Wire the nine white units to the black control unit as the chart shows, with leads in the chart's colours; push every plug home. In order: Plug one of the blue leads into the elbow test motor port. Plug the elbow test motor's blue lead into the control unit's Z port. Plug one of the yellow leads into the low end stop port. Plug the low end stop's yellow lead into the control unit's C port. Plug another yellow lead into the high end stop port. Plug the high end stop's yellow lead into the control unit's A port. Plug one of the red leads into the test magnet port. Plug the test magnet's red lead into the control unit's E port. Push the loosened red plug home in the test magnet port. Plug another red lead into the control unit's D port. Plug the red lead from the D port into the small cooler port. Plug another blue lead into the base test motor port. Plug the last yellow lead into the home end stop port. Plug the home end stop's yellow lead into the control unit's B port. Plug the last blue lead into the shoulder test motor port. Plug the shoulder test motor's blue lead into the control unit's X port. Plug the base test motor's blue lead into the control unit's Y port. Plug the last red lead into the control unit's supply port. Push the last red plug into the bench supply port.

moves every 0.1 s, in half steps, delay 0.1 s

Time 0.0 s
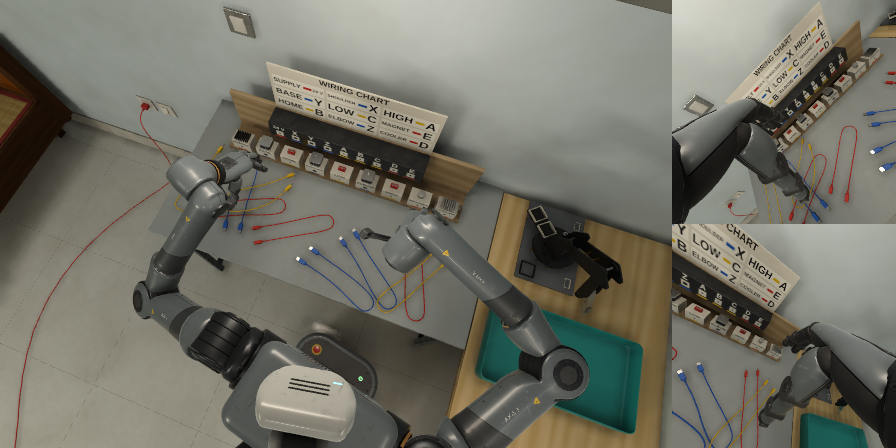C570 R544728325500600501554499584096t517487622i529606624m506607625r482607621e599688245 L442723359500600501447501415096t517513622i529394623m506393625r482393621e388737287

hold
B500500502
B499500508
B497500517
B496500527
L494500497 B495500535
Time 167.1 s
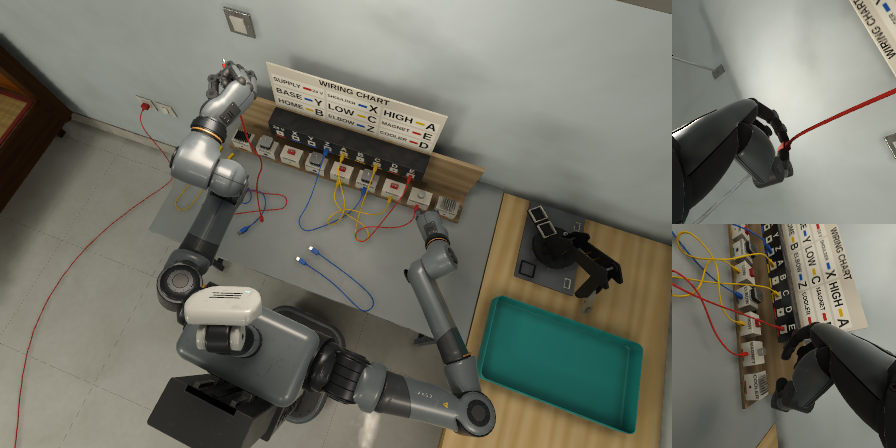C570 R573774347543584533460485591015t517524608i526569609m506544574r487540566e573738221 L445653388470503595407522470001t516468608i525445610m506454563r486457556e426736360

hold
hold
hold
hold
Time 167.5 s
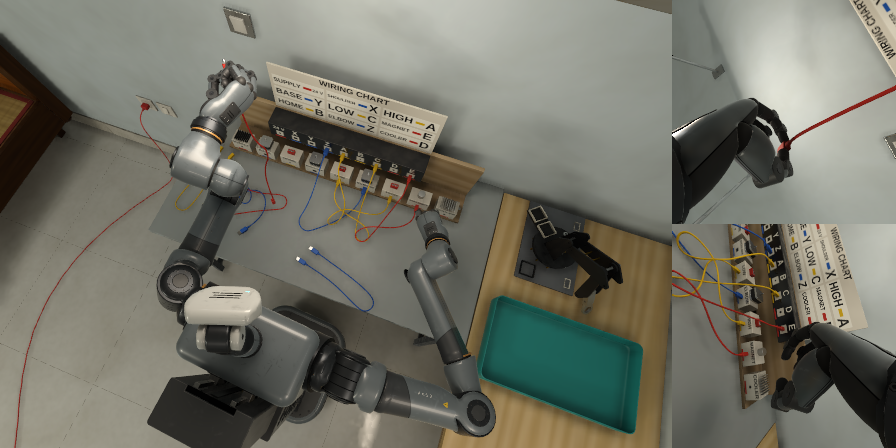C570 R573774347543584533460485591015t517524608i526569609m506544574r487540566e573738221 L445653388470503595407522470001t516468608i525445610m506454563r486457556e426736360

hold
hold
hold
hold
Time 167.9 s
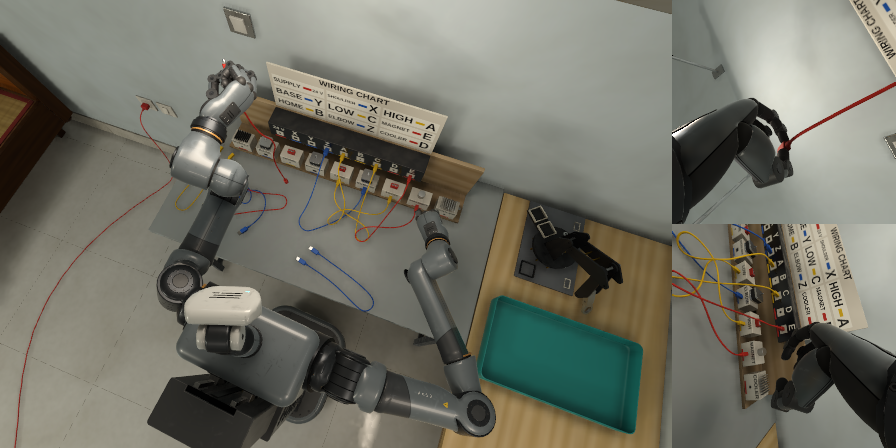C570 R573774347543584533460485591015t517524608i526569609m506544574r487540566e573738221 L445653388470503595407522470001t516468608i525445610m506454563r486457556e426736360

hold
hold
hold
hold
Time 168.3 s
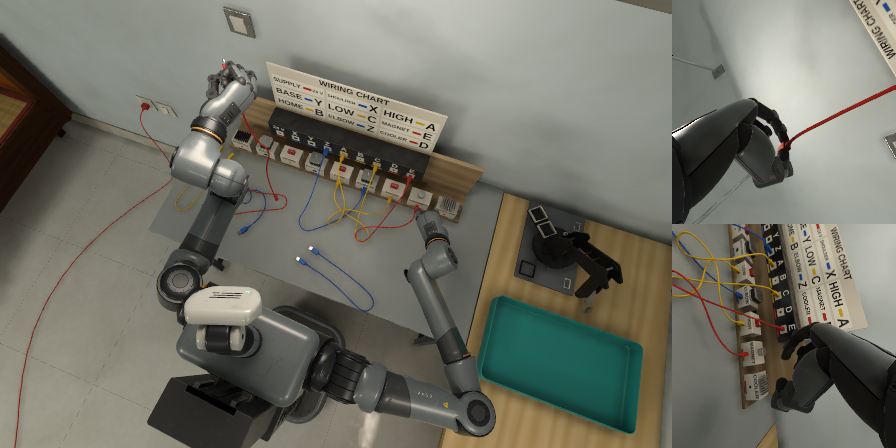C570 R573774347543584533460485591015t517524608i526569609m506544574r487540566e573738221 L445653388470503595407522470001t516468608i525445610m506454563r486457556e426736360

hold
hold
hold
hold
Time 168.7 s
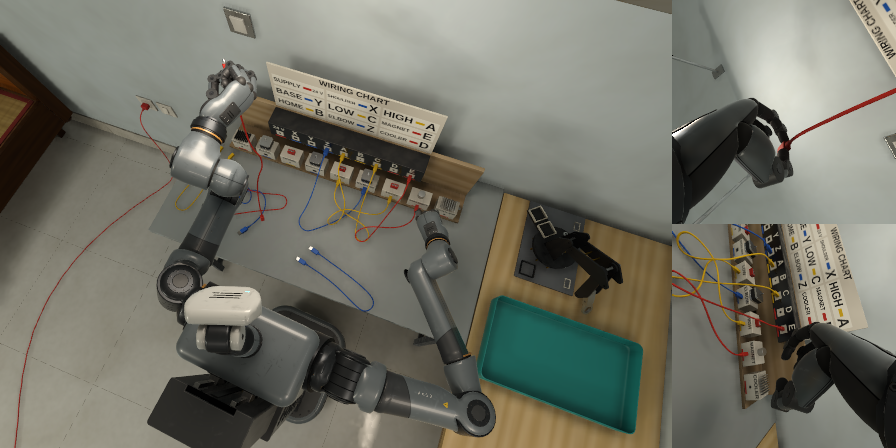C570 R573774347543584533460485591015t517524608i526569609m506544574r487540566e573738221 L445653388470503595407522470001t516468608i525445610m506454563r486457556e426736360

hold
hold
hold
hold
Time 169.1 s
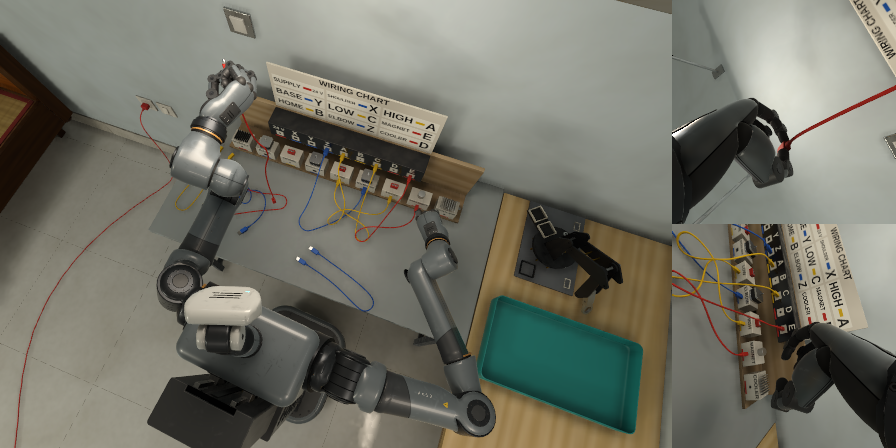C570 R573774347543584533460485591015t517524608i526569609m506544574r487540566e573738221 L445653388470503595407522470001t516468608i525445610m506454563r486457556e426736360

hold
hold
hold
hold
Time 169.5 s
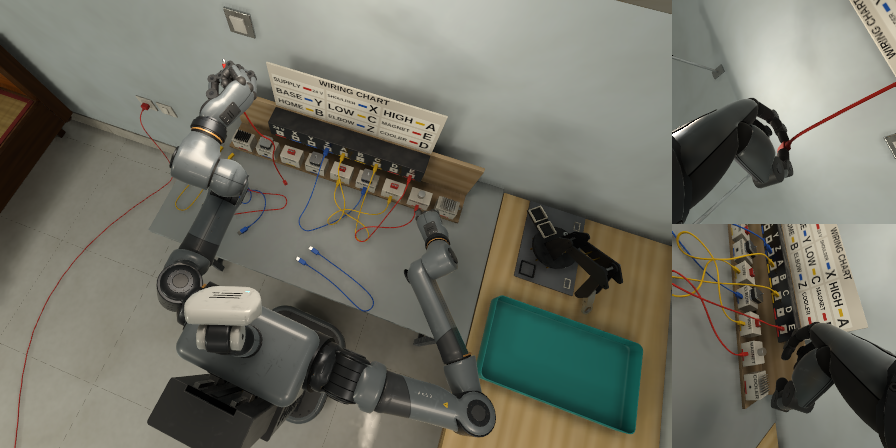C570 R573774347543584533460485591015t517524608i526569609m506544574r487540566e573738221 L445653388470503595407522470001t516468608i525445610m506454563r486457556e426736360

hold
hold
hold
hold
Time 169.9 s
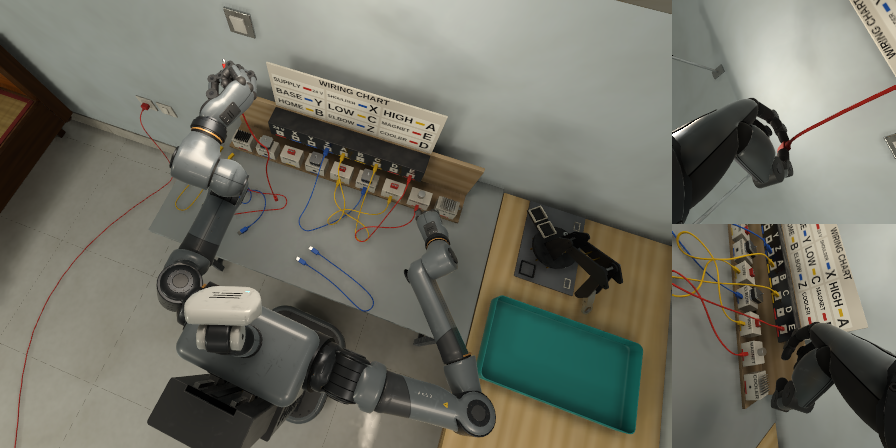C570 R573774347543584533460485591015t517524608i526569609m506544574r487540566e573738221 L445653388470503595407522470001t516468608i525445610m506454563r486457556e426736360

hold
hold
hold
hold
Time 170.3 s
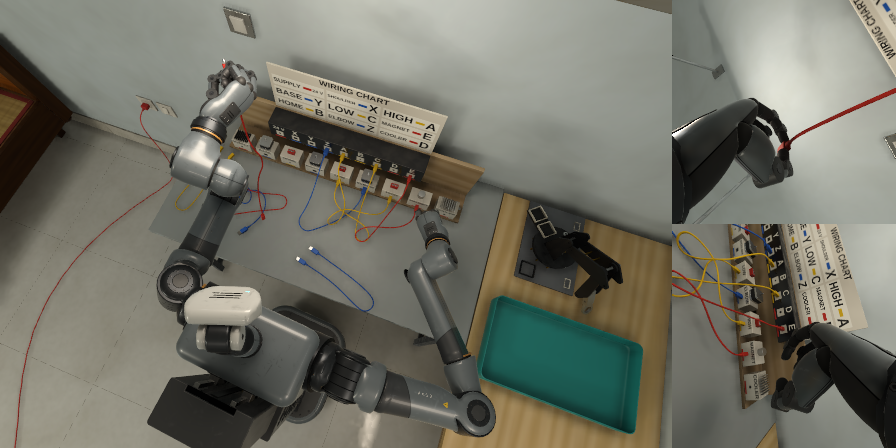C570 R573774347543584533460485591015t517524608i526569609m506544574r487540566e573738221 L445653388470503595407522470001t516468608i525445610m506454563r486457556e426736360

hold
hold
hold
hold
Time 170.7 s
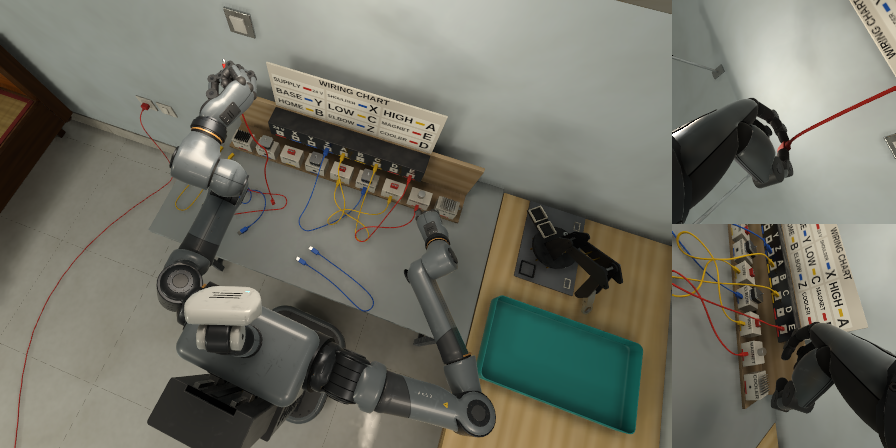C570 R573774347543584533460485591015t517524608i526569609m506544574r487540566e573738221 L445653388470503595407522470001t516468608i525445610m506454563r486457556e426736360

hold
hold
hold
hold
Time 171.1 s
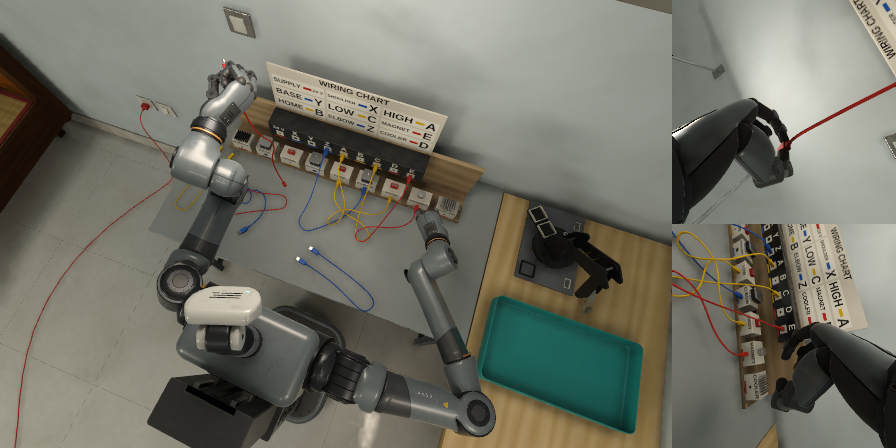C570 R573774347543584533460485591015t517524608i526569609m506544574r487540566e573738221 L445653388470503595407522470001t516468608i525445610m506454563r486457556e426736360

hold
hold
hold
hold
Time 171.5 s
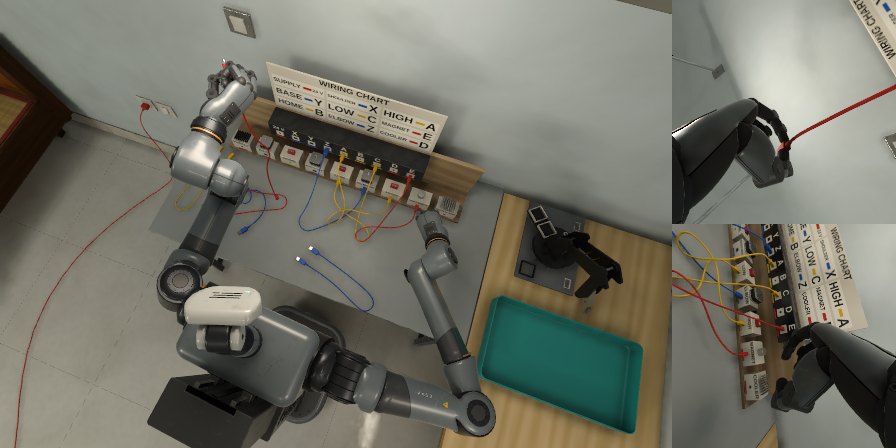C570 R573774347543584533460485591015t517524608i526569609m506544574r487540566e573738221 L445653388470503595407522470001t516468608i525445610m506454563r486457556e426736360

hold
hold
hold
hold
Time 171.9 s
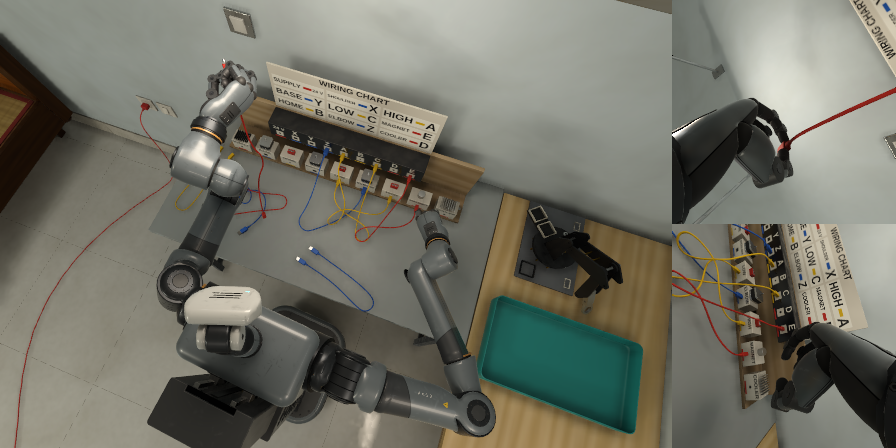C570 R573774347543584533460485591015t517524608i526569609m506544574r487540566e573738221 L445653388470503595407522470001t516468608i525445610m506454563r486457556e426736360

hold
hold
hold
R513500494498506502500 L509500493500504500500
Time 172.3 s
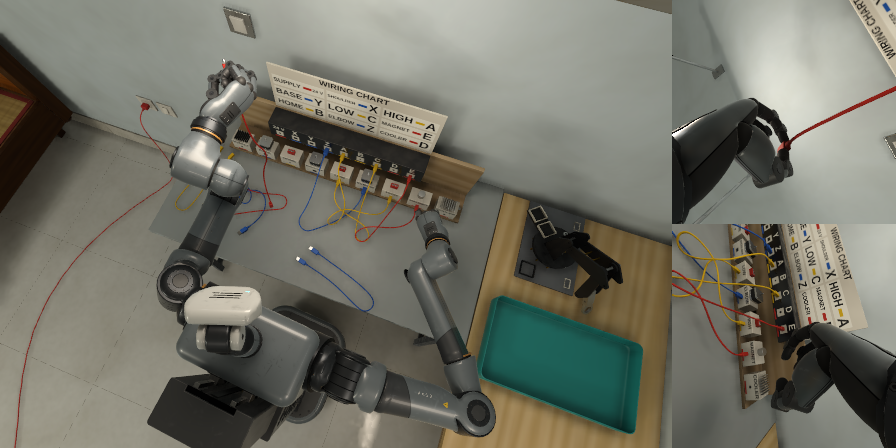C570 R573774347543584533460485591015t517524608i526569609m506544574r487540566e573738221 L445653388470503595407522470001t516468608i525445610m506454563r486457556e426736360

R533500487497514506500 L523502486500510500500
R563498478494526509500 L543504473500520500500
R589500469494536513500 L561504462500526500500
R604500461493544515500 L572504458500530500500
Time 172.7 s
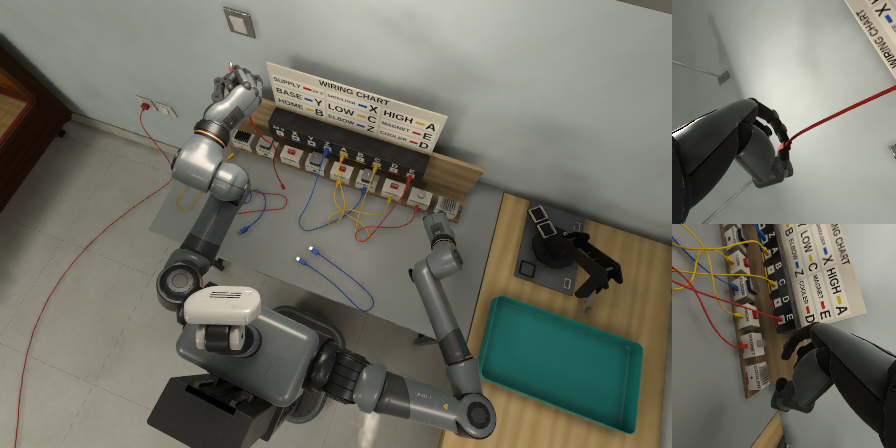C570 R580774345543586527471485595015t517524608i526569609m506544574r487540566e573736220 L450653386478503597405522478001t516468608i525445610m506454563r486457556e429736359

R611500458493548515500 L575506456500532500500e544510479
R613498459495548515500 L575508456500534500500e538510480
R613498459497548518500 L575508456500534500500e514506492
R613498459499548518500 L574506458500534500500t503490496i499510494m500501501e502504498
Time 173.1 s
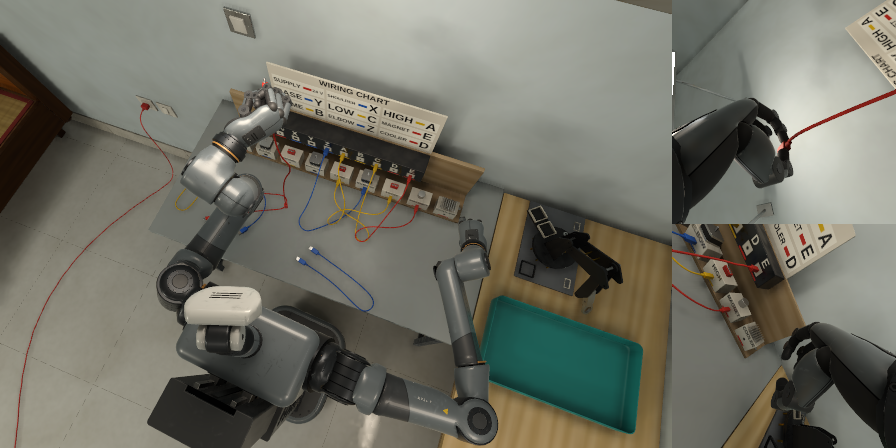C570 R606775334537593507510488599015t517524608i526569609m506544574r487540566e573734218 L470655375504503600403522503001t516468608i525445610m506454563r486457556e437738356

R613498459501546516500 L572506460500532500500t504488495i499511492e496502501
R609500458502546514500 L574508460498534500500t504487494i499513491e505508497
R598500462502542513500 L574510460500534500500t504485493i499514490e500508498
R572500474502530511500 L576514459500534500500t504483492i499515489e496512499
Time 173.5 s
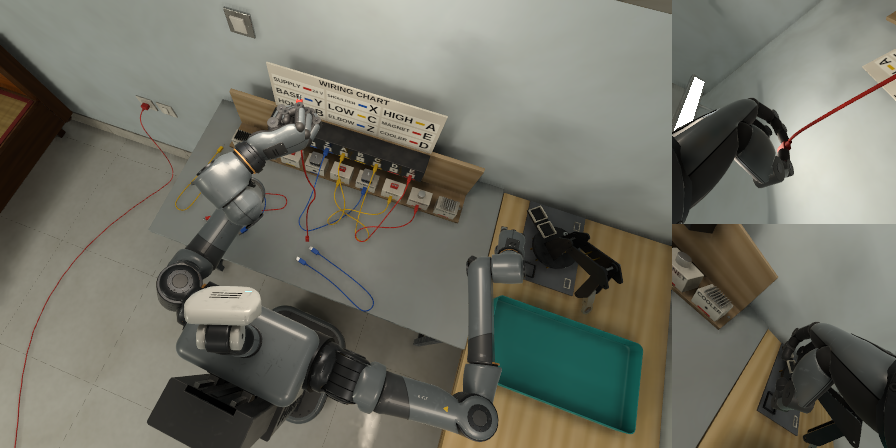C570 R630775325525597497544491589015t517524608i526569609m506544574r487540566e574736222 L487657366528503596406522527001t517468608i525445609m506455563r486457556e437739355

R546498484501518506500 L574524460500532500500t504482491i499517488e499522496
R520498491500510500500 L561552466500528500500e480542499
L549580474500522500500e464566496
L534594482500512500500e466582486
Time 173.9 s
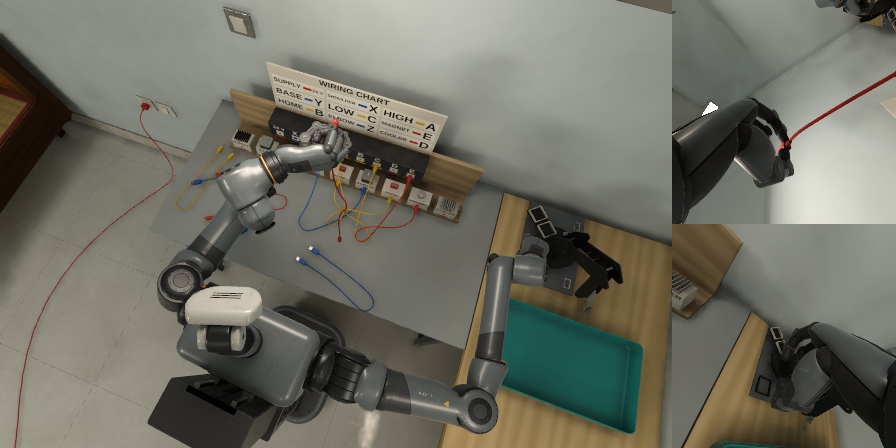C570 R638775322520598495556493583015t517524608i526569609m506544574r487540566e574736224 L503665358548503588414522546001t517467608i525445609m506455563r486457556e434748355

L523594486e472584477
L534572480500502500500e490558476
L554544469e509522485
L577526457e518482501
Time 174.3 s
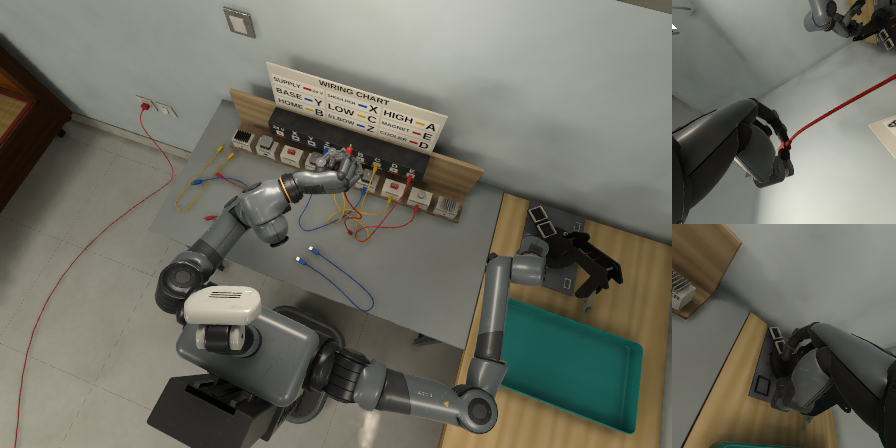C570 R638774322521598495556492583015t517524608i526569609m506544574r487540566e574736224 L510682354551503586416522549001t517467608i525445609m506455563r486457556e431760350

R502500500 L592516447t503486494i499514491e524452512
L597512446t502489495i499511493m500499499e532442512
L597512446t502491496i499509494e540438505
L597516444t502489495i499511493e540436501
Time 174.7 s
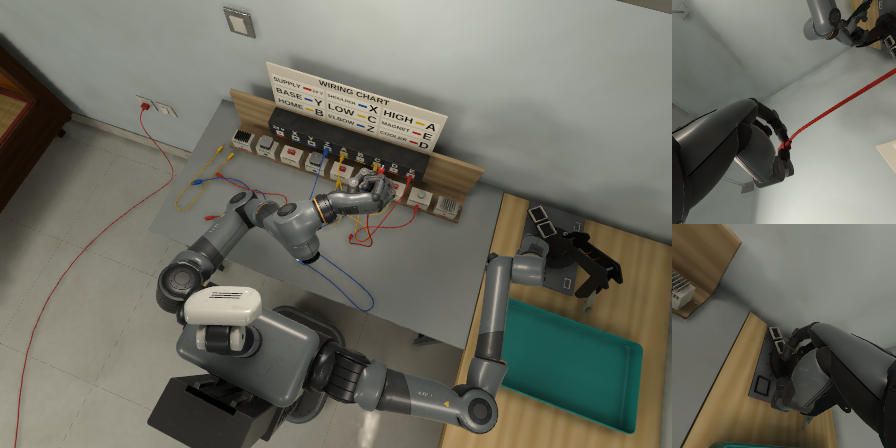C570 R638775322521598495556492583015t517524608i526569609m506544574r487540566e574736224 L530686343550503586415522549001t517467608i525445609m506455563r486457556e438748352

L595526445500502500500t503487494i499513492e532432502
L588552450t503485493i499514490m500501501e522432504
L581576455t503483492i499515489e518448499
L576594459t504482491i499517488e524454492
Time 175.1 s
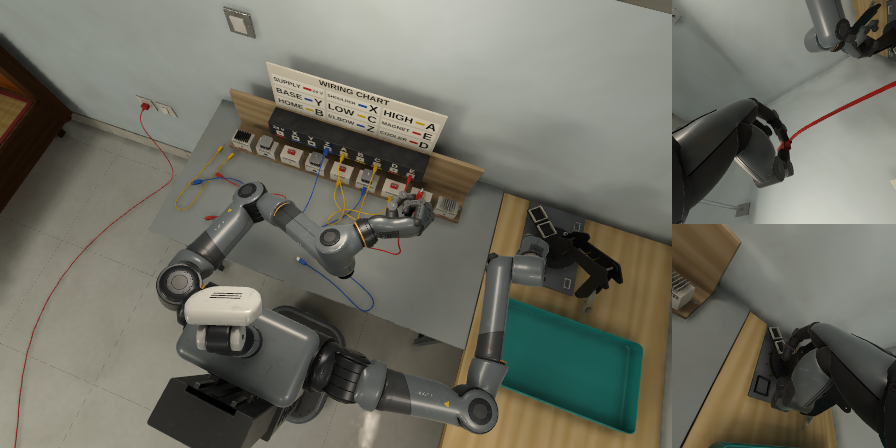C570 R638774322521598495556492583015t517524608i526569609m506544574r487540566e574736224 L548692333550503586415522549001t517467608i525445609m506455563r486457556e443737352

L574604460498502502500e532478481
L566610469495500503500e536520470
L556612479491500505500e530542469
L529608511484500507500e506542487
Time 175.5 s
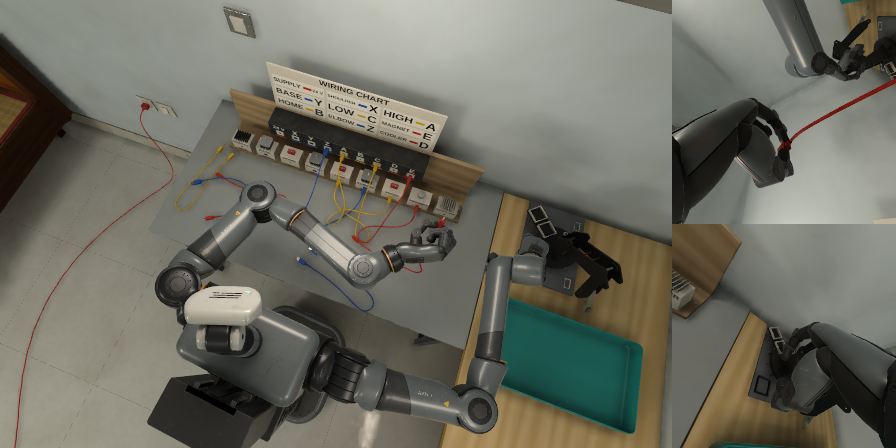C570 R638774322521598495556492583015t517524608i526569609m506544574r487540566e574736224 L565717324550505586415522548000t517467608i525445609m506455563r486457556e452737346

L498602544476498512500
L473592570469496517500
L462584581466494518500t503484492i499515489
L459580582466494518500t503486494i499513491
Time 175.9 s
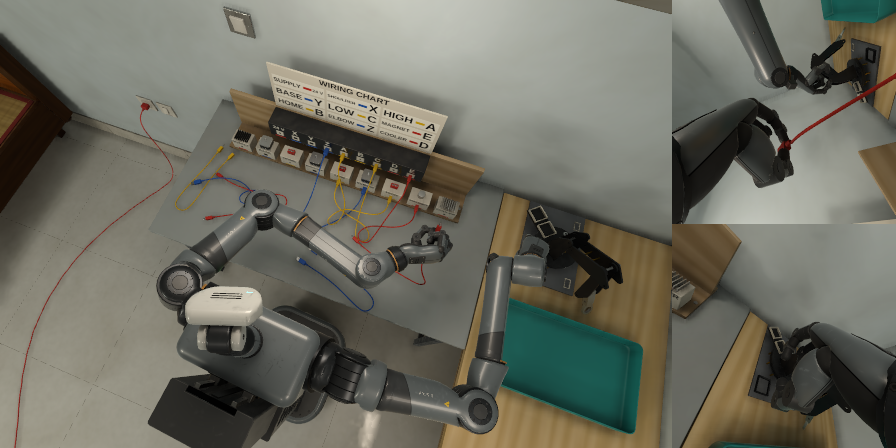C570 R638774322521598495556492583015t517524608i526569609m506544574r487540566e574736224 L564739335547526585412522542001t517467608i525445609m506455563r486457556e444746350

L461580583467494517500t502490496i499510494m500499499e442542518
L461582585467494517500t502491496
L459582584465494516500
L459582584465494516500
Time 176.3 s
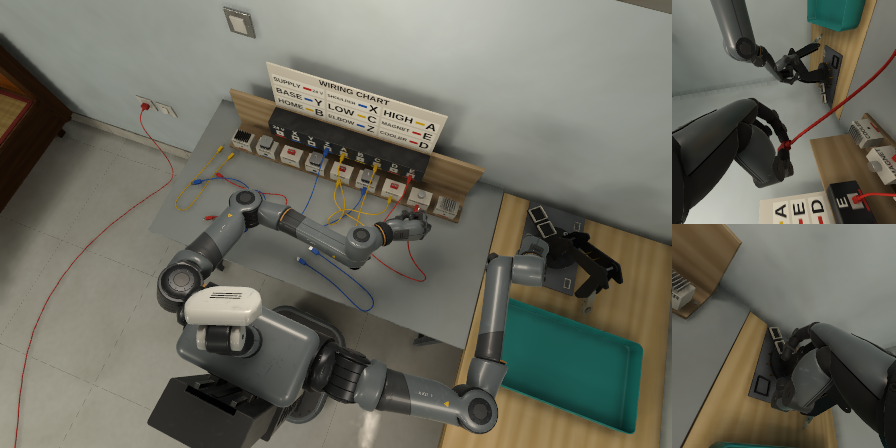C570 R638774322520598495556492583015t517524608i526569609m506544574r487540566e574736224 L555758353538552577408520532001t517467608i525445610m506454563r486457556e431754354

L461584586465492516500m500501501
L462584591465492516500
L467580598465494514500i499509494
L479570600472496511500t502490495i499510493
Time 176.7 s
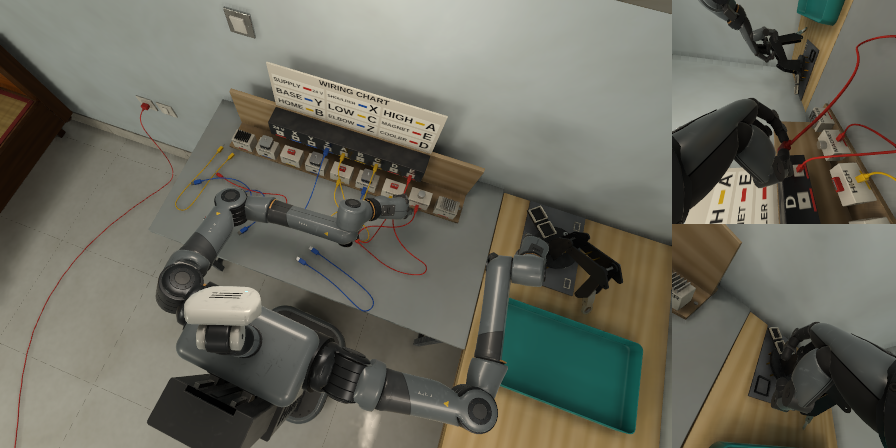C570 R638774322521598495556492583015t517524608i526569609m506544574r487540566e574736224 L547777371527574561404517522001t517467608i525445610m506455563r486457556e421755356

L489554598478496508500t502490496i499509494
L502530582487498506500t502489495i499511493
L512512561493498503500t503487494i499512492
L514502539t503485493i499514490
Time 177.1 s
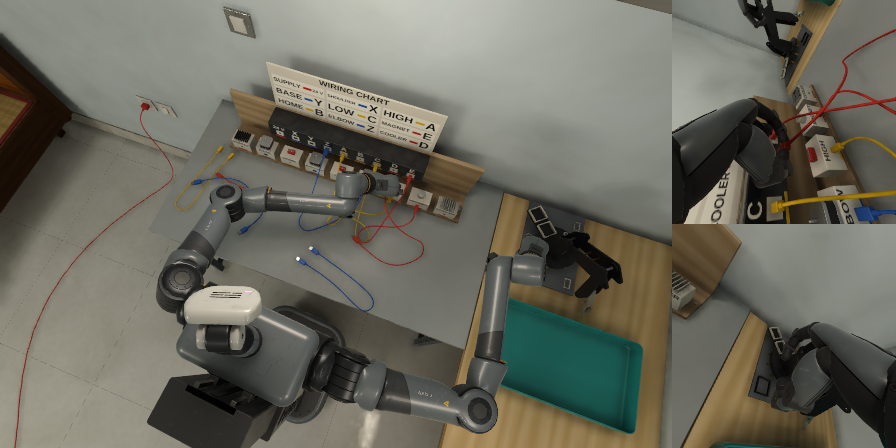C570 R638774322521598495556492583015t517524608i526569609m506544574r487540566e574736224 L545787390522583551403514518001t516467608i525445609m506455564r486457556e424751357

L510498522t504483492i499515489
L504498511t503484493i499515490
Lt502489495i499511493m500499499
Lt502492496i499509494
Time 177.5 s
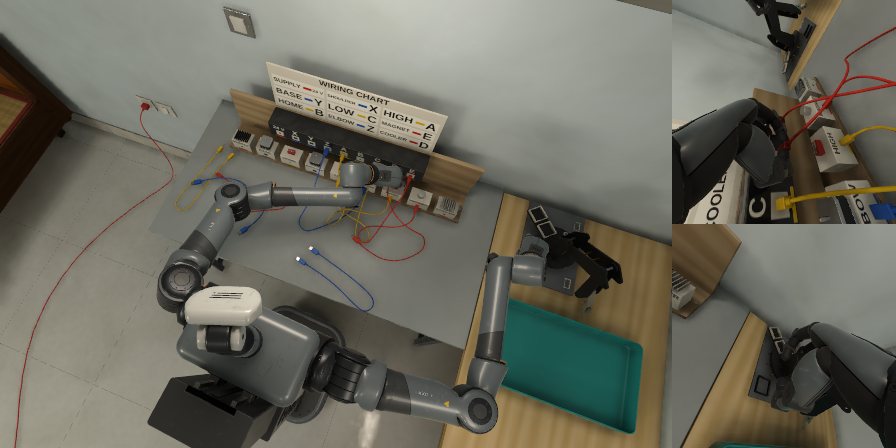C570 R638774322521598495556492583015t517524608i526569609m506544574r487540566e574736224 L547787395521584550403514517001t516467608i525445610m506455564r486457556e426750357

hold
hold
hold
L500502502
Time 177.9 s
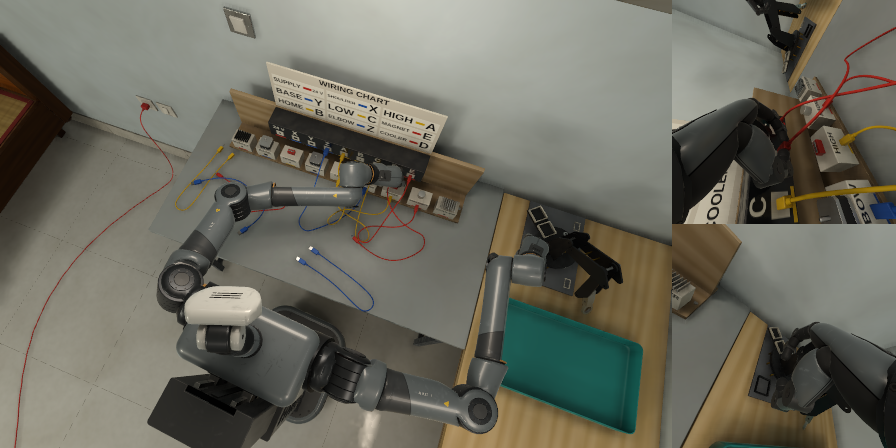C570 R638774322521598495556492583015t517524608i526569609m506544574r487540566e574736224 L547787395521584550403514518002t516468608i525445609m506454563r486457556e426750357

L499504504
L501504504
L501502506
L503500509e504494501
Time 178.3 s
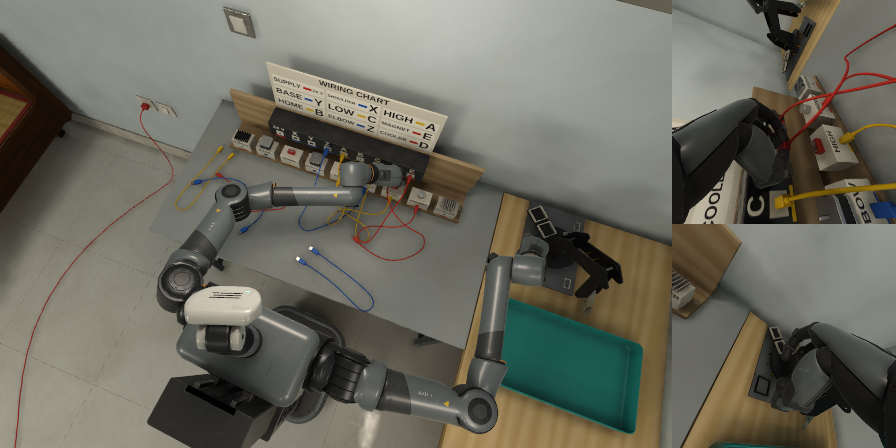C570 R638774322521598495556492583015t517524608i526569609m506544574r487540566e574736224 L547788396521584550403514517002t516468608i525445609m506454563r486457556e426750357

L504498511500498498500e504492501
L504498511
L503500509507500497500
L501500508513500496500
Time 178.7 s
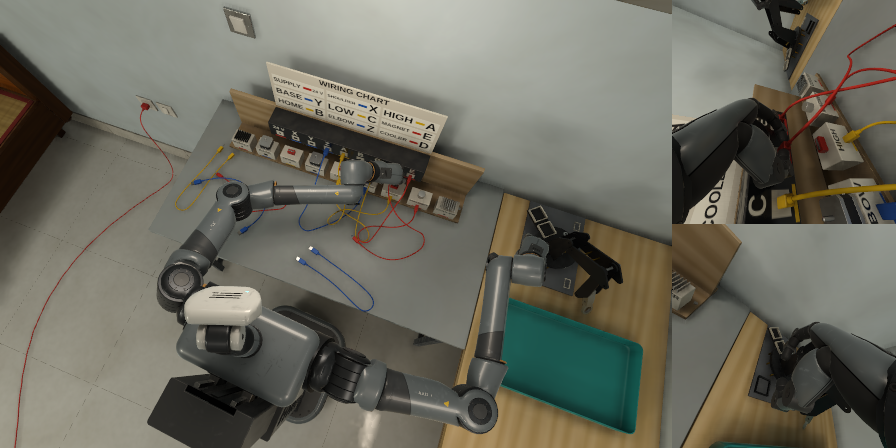C570 R638774322521598495556492583015t517524608i526569609m506544574r487540566e574736224 L548788398522582552403515517002t517468608i525445609m506454563r486457556e427749357

L499500506517500493500t502489496i499510494m500501501
L499500504520500491500t502487495i499511493
L497500504517500493500t502485494i499513492
L497498504511500496500t503484492i499514490
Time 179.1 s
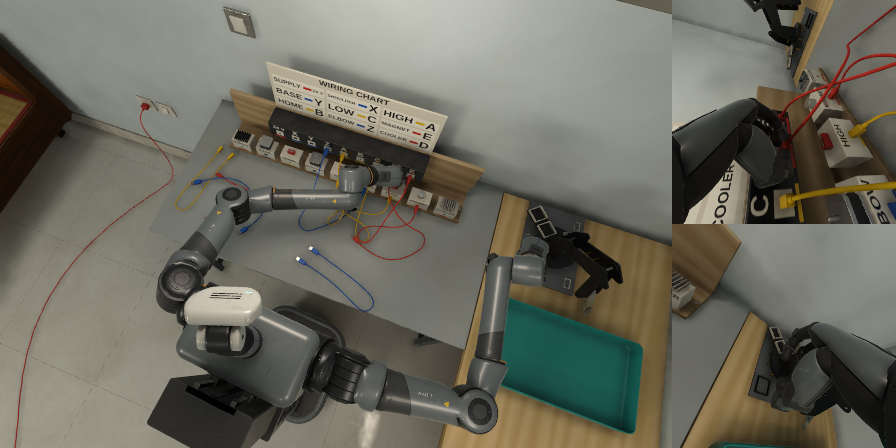C570 R638774322521598495556492583015t517524608i526569609m506544574r487540566e574736224 L548788398526574562403517519001t517468608i525445609m506455563r486457556e425754355

L499500504t503482491i499516489
L499500504502500498500i499517488
hold
L499498504
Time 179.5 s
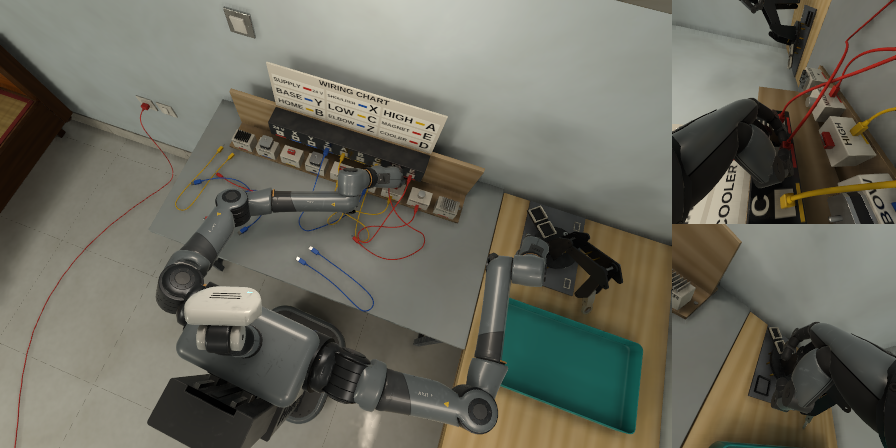C570 R638774322521598495556492583015t517524608i526569609m506544574r487540566e574736224 L548788398527572564404518520001t517467608i525445609m506455564r486457556e425756355

hold
L499498506
L500498510
L499498516
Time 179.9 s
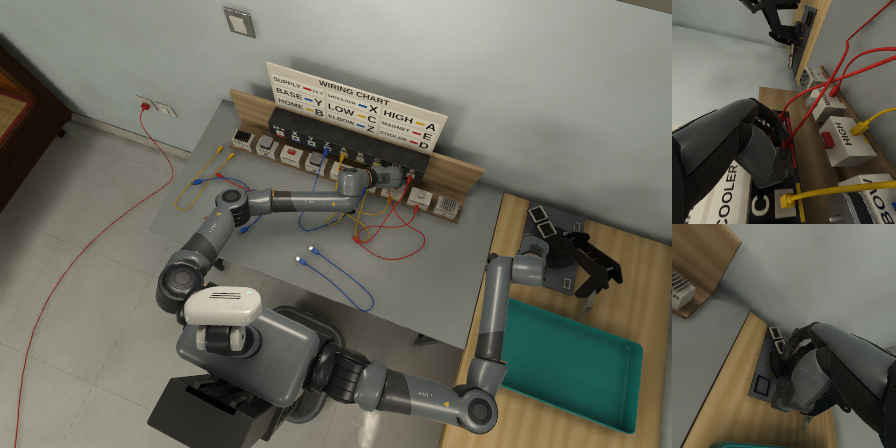C570 R638774322521598495556492583015t517524608i526569609m506544574r487540566e574736224 L548788398527572563404518520001t517467608i525445609m506455564r486457556e425756355

L500498520
L500498522
L500500520
L499500516
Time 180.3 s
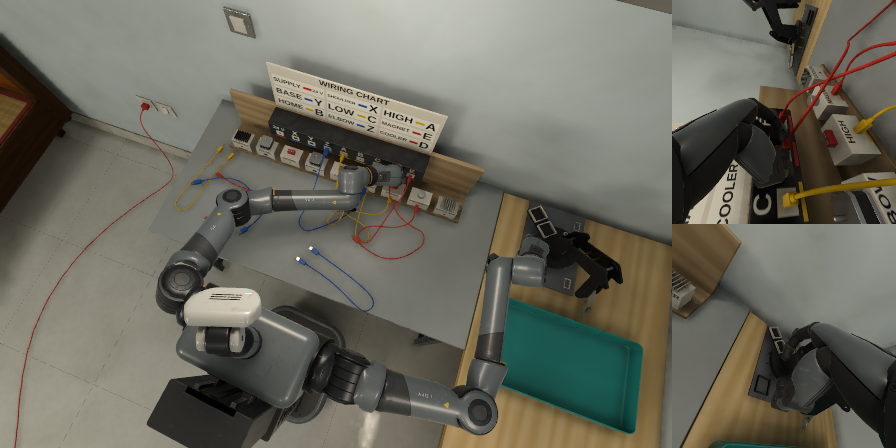C570 R638774322521598495556492583015t517524608i526569609m506544574r487540566e574736224 L548787400527572563404518520001t517468608i525445609m506455564r486457556e426755355

hold
hold
L496500510t501490496i499509495
L493500505t500499500i500501500
Lt500501500i500499500
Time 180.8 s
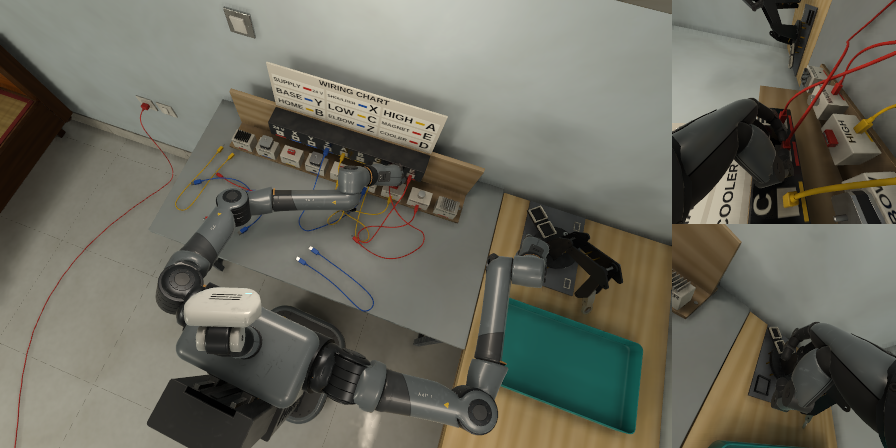C570 R638774322521598495556492583015t517524608i526569609m506544574r487540566e574736224 L548787400527572564404518520001t517468608i525445609m506455564r486457556e425755355

L496498501t500502500i500498500
L493490493t500503500i500498500
L487478481t500503500i500498500
L473464469498494502500t500508500i501490499m500501504r500501504
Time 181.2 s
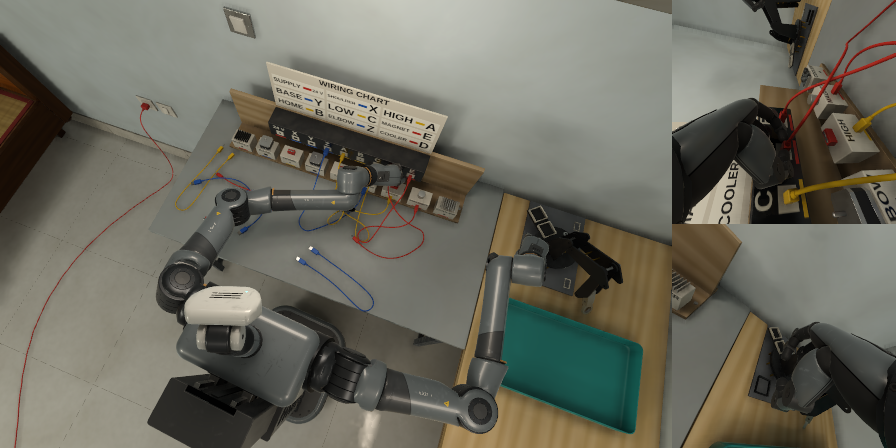C570 R638775322521598495556492583015t517524608i526569609m506544574r487540566e574736224 L547786399527572564404518520005t516470608i525442610m506455564r486457556e423755356

L456456462496488501500i501488499m500501507r500501505
R498498498 L431464476491476503500t501504499i501491499m500501507r500501505
L408480494487464504500t501500500i500497500m500500506r500501505
L391490507483454503500m500500504r500501505
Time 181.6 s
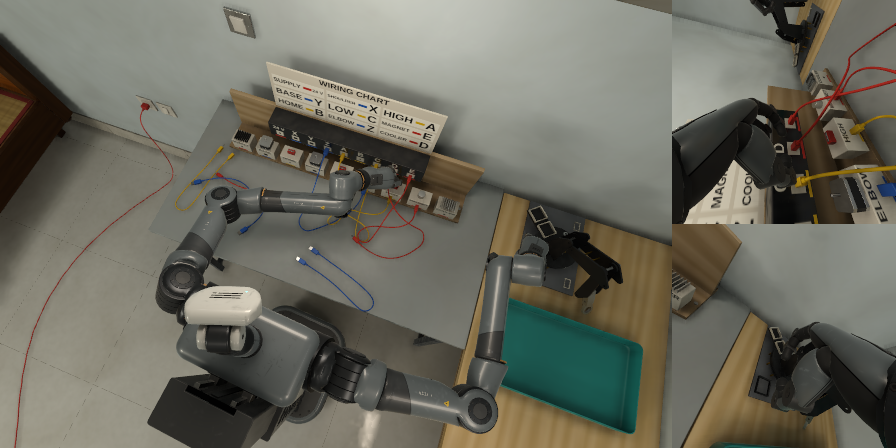C570 R638774322520598495556492583015t517524608i526569609m506544574r487540566e574736224 L535778393518575563402518507016t517477607i526431609m506457571r487459562e413757357

R500500502 L380494512483450503500m500499503r500501504e435510499
L378494513481448503500e435506499
L378494513482448501500
L378496513482448499500
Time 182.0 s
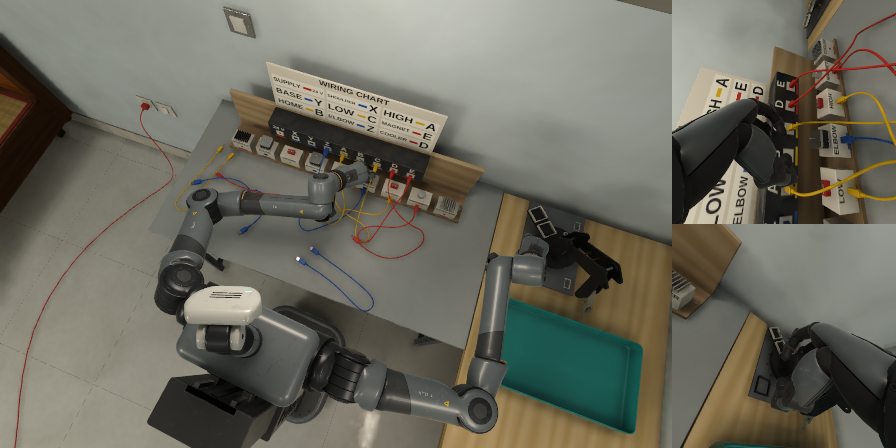C570 R638775322520598495556492583015t517524608i526569609m506544574r487540566e574737224 L509777395496583555406516469016t517476608i526431609m506456574r487460566e398759356

L378494513482448497500
L376494513483448495500
L376494515483448495500e434502480
L376496515485448493500e433498478
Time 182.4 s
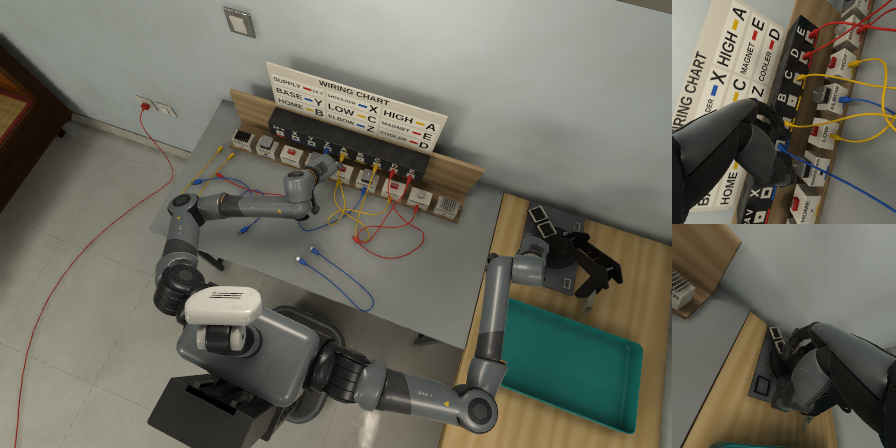C570 R638774322521598495556492583015t517524608i526569609m506544574r487540566e574736224 L483776396482590540425514436016t517476608i526431609m506456574r487460566e384761352

L376496513485448491500
L374496513486448489500
L374494514488450490500
L378496513490452490500
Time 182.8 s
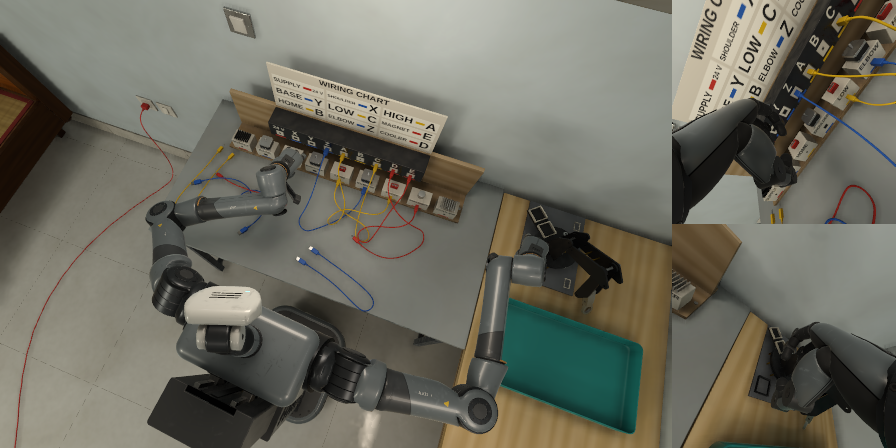C570 R638775322520598495556492583015t517524608i526569609m506544574r487540566e574736224 L456775399478595522455511411016t517476608i526431609m506456574r487460566e369761345

L388496511492454488500
L415496510493464491500
L446498507495478495500
L475500504498488500500e487494494
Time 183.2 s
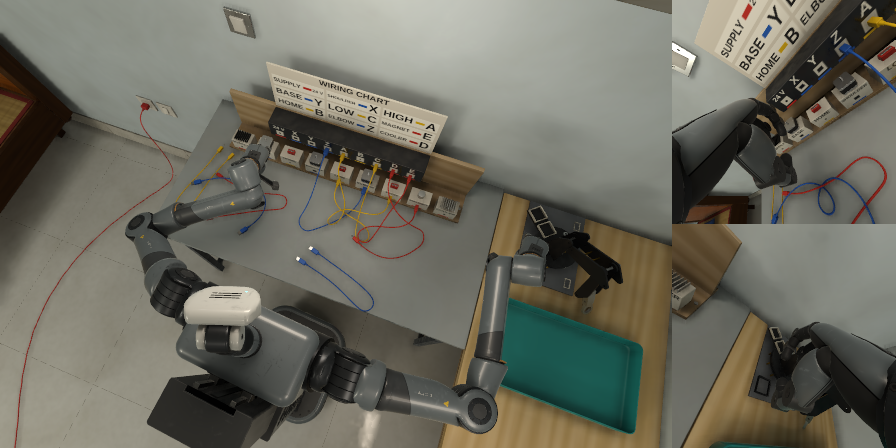C570 R638774322521598495556492583015t517524608i526569609m506544574r487540566e574736224 L435774400482598511482508402016t517476608i526431609m506456574r487460566e360762338

hold
hold
hold
R481504503500488500500
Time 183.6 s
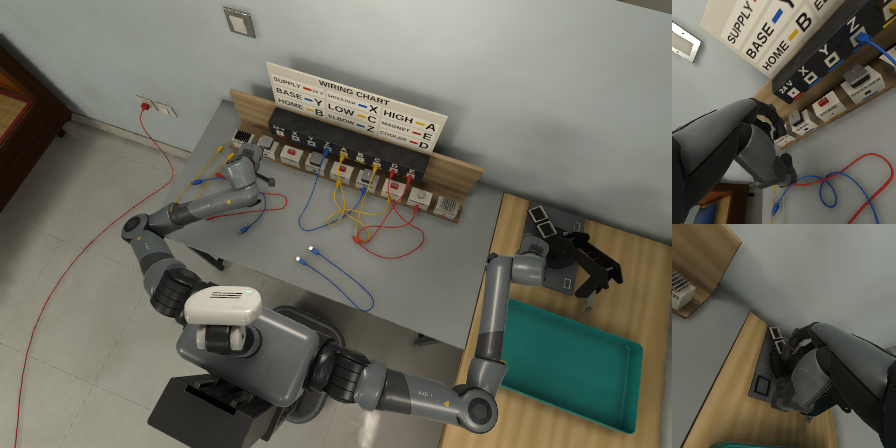C570 R638775322521598495556492583015t517524608i526569609m506544574r487540566e574736224 L433774400481598510486508401016t517476608i526431609m506456574r487460566e360761338

R459510505500474498500
R430520508499454494500
R403526511499436492500
R384530514500426490500
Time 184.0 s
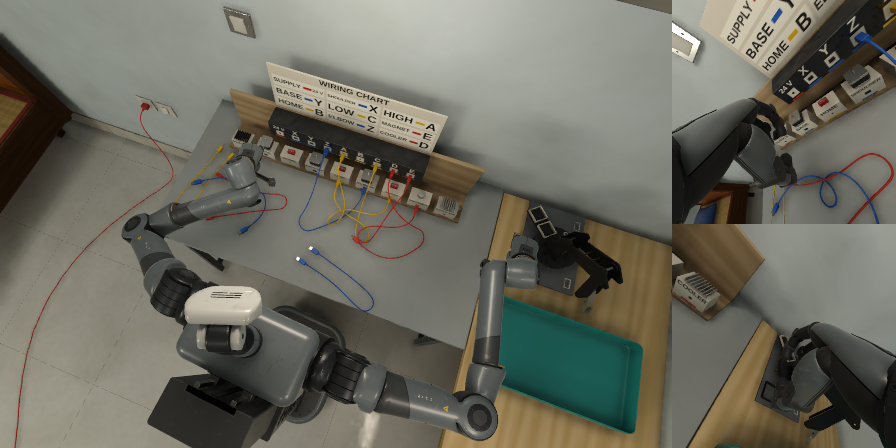C570 R627778324524597500532491594015t517524608i526569609m506544574r487540566e572734217 L433774400481598510486508401016t517476608i526431609m506456574r487460566e360761338

R380532516502422490500 L498500500
R380534516503422492500
R380534516503420492500 L500500500
R382534516505420493500
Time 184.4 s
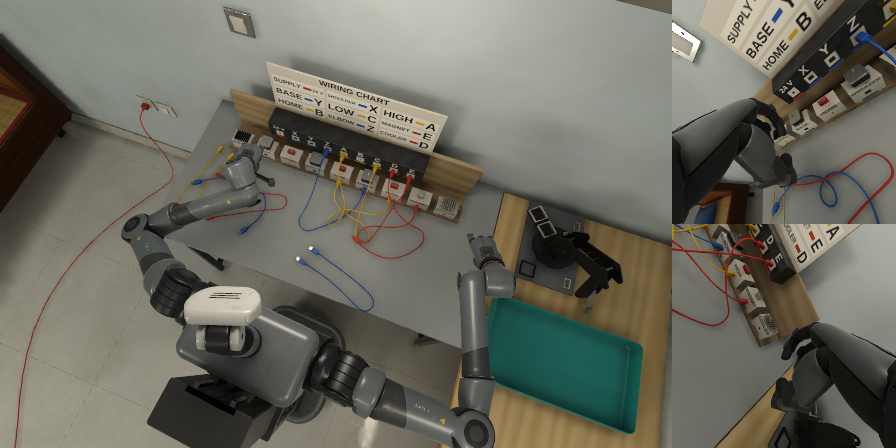C570 R602785327527595517476490597015t517524608i526569609m506544574r487540566e570736211 L433774400481598510486508401016t517476608i526431609m506456574r487460566e360761338

R379534517507418493500
R379534517509420493500
R381532518511420496500
R381534518511418498500
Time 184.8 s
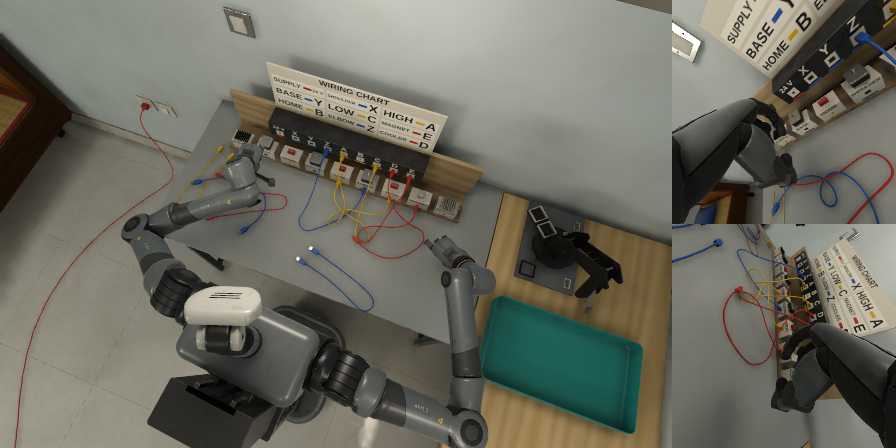C570 R576792331518592535426489566015t517524608i526569609m506544574r487540566e569747215 L433774400481598510486508401016t517476608i526431609m506456574r487460566e360761338

R381534518511418498500
R381532518510418500500
R383532520510418502500
R383534520511420504500
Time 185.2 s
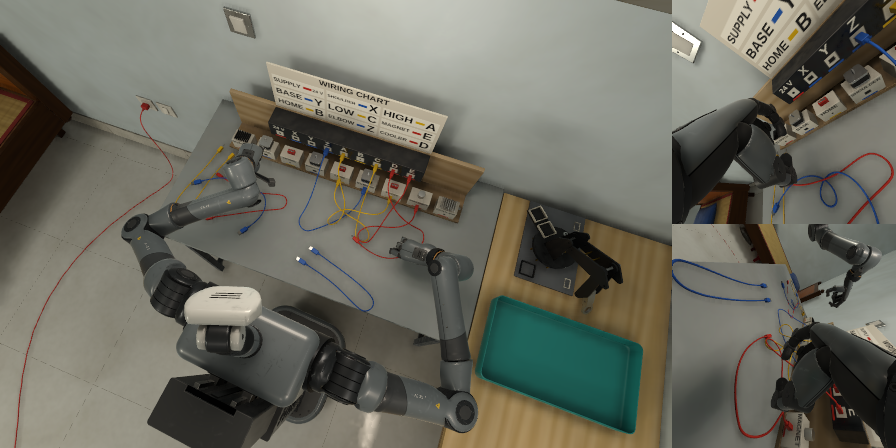C570 R550799335494588547401488511015t517524608i526569609m506544574r487540566e569759228 L433774400481598510486508401016t517476608i526431609m506456574r487460566e360761338

R387536521511422504500
R402544517510432504500e486538589
R422554515506448503500
R454558508504468503500
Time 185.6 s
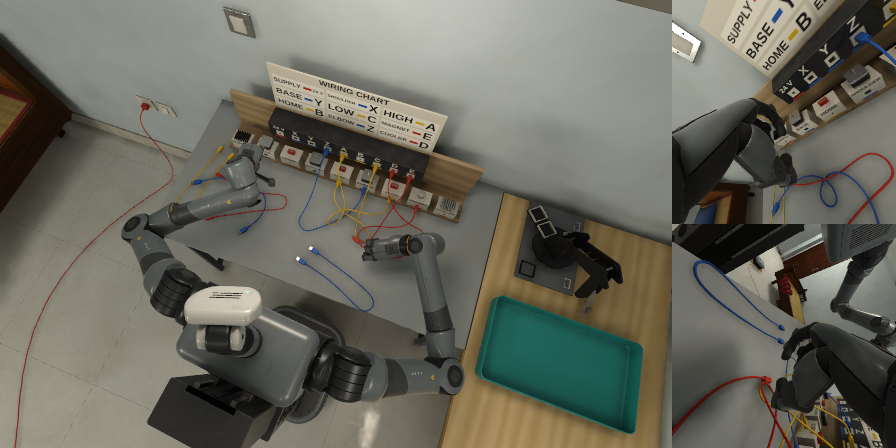C570 R527808339468584543410487458015t517524608i526569609m506544574r487540566e566769246 L433774400481598510486508401016t517476608i526431609m506456574r487460566e360761338

R479552502502486502500
R494532499
hold
hold
